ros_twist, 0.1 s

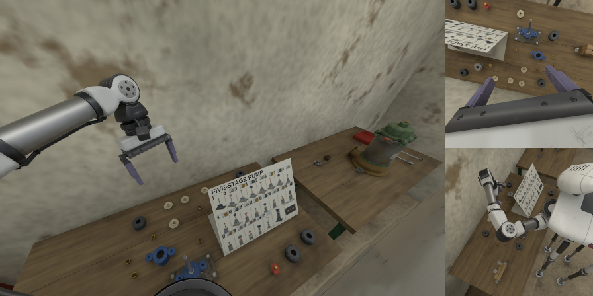R 615 -5 412, -25 -10 -96, -41 91 1, 108. Base. Camera 247 -38 733, 71 -35 -61, -44 -90 0

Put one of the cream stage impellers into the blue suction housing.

twist: {linear: {x: 0.073, y: 0.027, z: -0.224}, angular: {x: -0.17, y: 0.25, z: 0.64}}
gripper: {position: 0.068}
cmd_vel: {linear: {x: 0.000, y: 0.000}, angular: {z: 0.00}}
